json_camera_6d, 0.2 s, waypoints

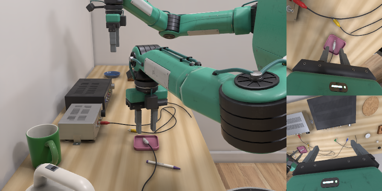R -110 -192 1001, 0 94 35, 0 -35 94, 110. L 8 95 761, -1 94 34, 94 -11 33, 35. Camera 1188, 0 -94 -34
{"right": {"position": [-0.110, -0.192, 1.001], "rotation": [-1.000, -0.001, 0.004, 0.004, -0.346, 0.938], "gripper": 0.110}, "left": {"position": [0.008, 0.095, 0.761], "rotation": [-0.347, -0.325, 0.880, 0.938, -0.108, 0.330], "gripper": 0.035}}

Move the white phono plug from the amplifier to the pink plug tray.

{"right": {"position": [-0.110, -0.192, 1.001], "rotation": [-1.000, -0.002, 0.004, 0.004, -0.345, 0.938], "gripper": 0.110}, "left": {"position": [0.008, 0.064, 0.750], "rotation": [-0.346, -0.324, 0.880, 0.938, -0.108, 0.329], "gripper": 0.062}}
